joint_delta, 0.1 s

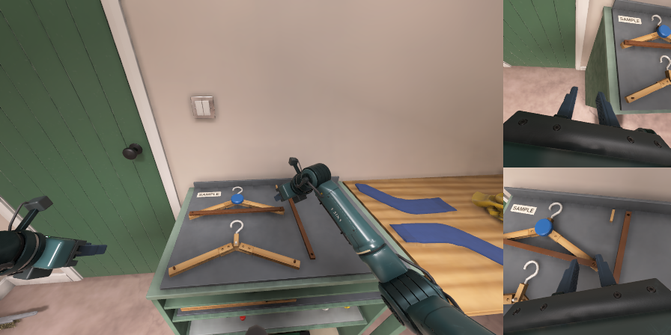R joints 44 15 -31 87 -145 80 1, 615 -101 108, 51 31 -80, 52 -86 -1, 32. L joints 70 110 -84 135 -111 44 29, 360 402 150, 57 -6 -82, -10 -99 0, 35. Torso joints 385. Base. Camera 119 2 536, 85 2 -52, 2 -100 0

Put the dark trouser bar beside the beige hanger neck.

R560487470381466443567500 L500500499500499499500500 B500500500
